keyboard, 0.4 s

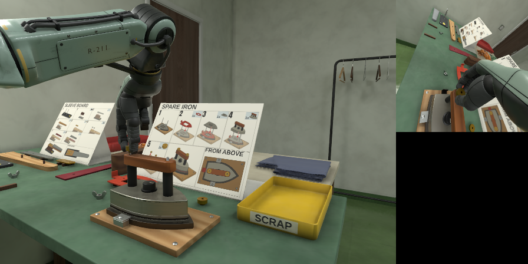R -156 98 579, 1 100 0, -45 1 89, 17, tips 18 38 149, 31 73 150, 8 74 150, -13 52 67. Base. Camera 1108, 0 12 99, 100 0 0

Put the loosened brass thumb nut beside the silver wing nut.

> r1 q34 x14
